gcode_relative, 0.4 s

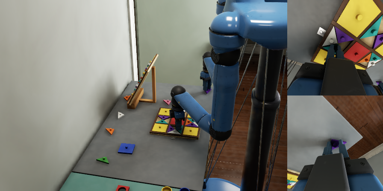R 194 -522 825, 0 1 -100, -63 -77 -1, 25. L 301 -9 836, 0 -6 -100, 39 -92 6, 10. Base. Camera 60 1460 1858, 25 -84 -48, -97 -26 -4

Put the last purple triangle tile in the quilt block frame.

T1 G91 G1 X0.0 Y0.2 Z-4.4 A-0.2 B0.5 C0.0 S0.2
T2 G91 G1 X0.4 Y1.7 Z-1.6 A2.5 B-0.2 C0.0 S0.4
